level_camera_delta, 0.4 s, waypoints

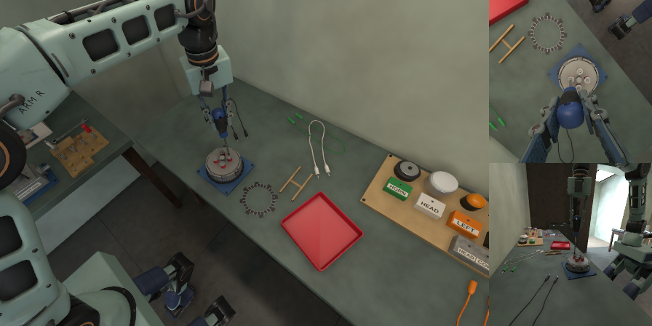R -105 436 414, 0 100 -2, -92 0 -39, 31. Base. Camera 689, -7 84 53, 100 9 0

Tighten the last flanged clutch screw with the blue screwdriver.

R500498498501394500492 B500500500
